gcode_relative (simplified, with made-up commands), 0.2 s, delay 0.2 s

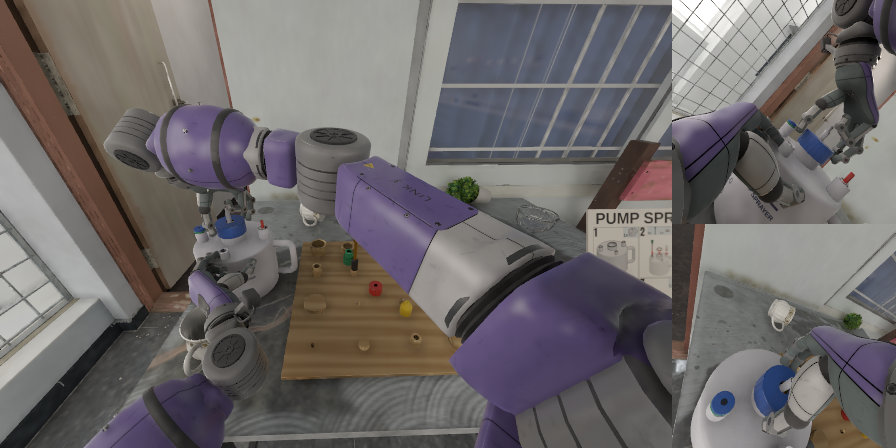R 665 -242 179, -1 -1 -100, 16 -99 1, 71, tips 15 3 124, 24 90 126, 6 89 125, -10 41 61. L 594 -200 132, 61 -78 -13, -79 -58 -20, 41, tips 15 -8 125, 15 -85 125, 6 -44 75, -10 -40 66. Base. Head -48 31. Camera 182 -67 442, 58 -64 -51, -74 -67 0

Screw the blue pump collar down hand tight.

T1 G91 G1 X0.4 Y0.7 Z0.2 A0.0 B0.0 C19.9 S70.1
T2 G91 G1 X0.0 Y0.0 Z0.0 A0.0 B0.0 C0.0 S40.4
